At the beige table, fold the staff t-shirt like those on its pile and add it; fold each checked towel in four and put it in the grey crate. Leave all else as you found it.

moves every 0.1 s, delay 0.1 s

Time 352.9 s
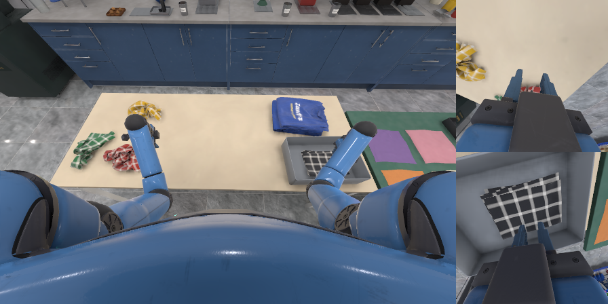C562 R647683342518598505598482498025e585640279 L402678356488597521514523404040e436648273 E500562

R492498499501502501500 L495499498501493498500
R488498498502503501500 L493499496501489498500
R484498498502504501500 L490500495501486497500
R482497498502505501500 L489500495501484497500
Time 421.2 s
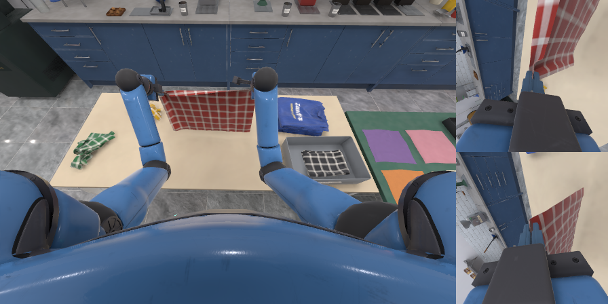C562 R530623394501573568499568427006e542635297 L420629396501576565499565424003e434635297 E500562

hold
hold
R500501516497500500500 L501501516
R500503534494500500500 L501503533499500500500
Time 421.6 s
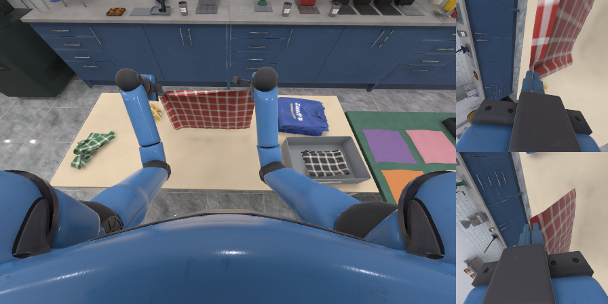C562 R530623394501573568499568427006e542635297 L420629396501576565499565424003e434635297 E500562

R500504541495500500500 L501504541498500500500
R500507535497500500500 L501507536498499500500
R500514506 L500515506498499500500
R500521473499500500500 L500521473498500500500
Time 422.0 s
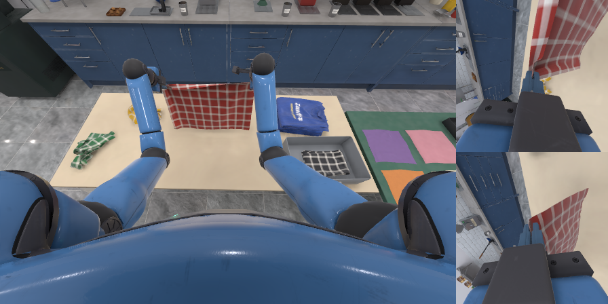C563 R530626408502578562499562422006e542626307 L421631411501578563499563422003e434627306 E500562

R500522453 L499516453
R499521447 L498510447
R499523447 L498510448
R499526450 L499512450
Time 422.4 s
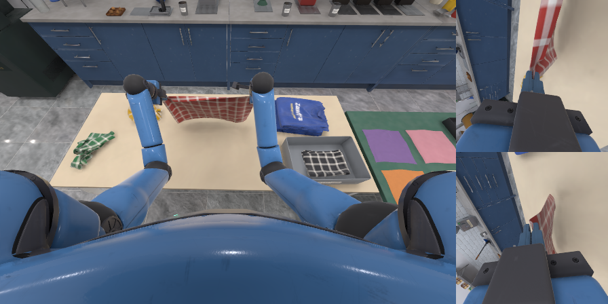C562 R530635393502578562499562422006e543637294 L420639395501579562499562421003e435637294 E500562

R499526453 L500514453
R499524453 L500515453
R499523452498500500500 L499517452499500500500
R499524451497500500500 L499520451498500500500
